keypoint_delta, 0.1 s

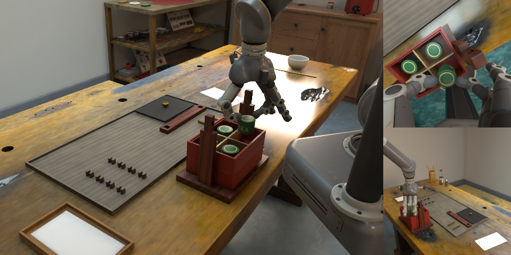R 164 406 830, 3 100 1, 94 -3 35, 35, tips 0 -31 158, 30 94 176, 0 27 161, -30 106 172. Base. Camera 567, 2 47 88, 100 -4 0

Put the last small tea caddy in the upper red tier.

R500513500514500505486501495t500508497i500500500m500487495r500502499 B500500500
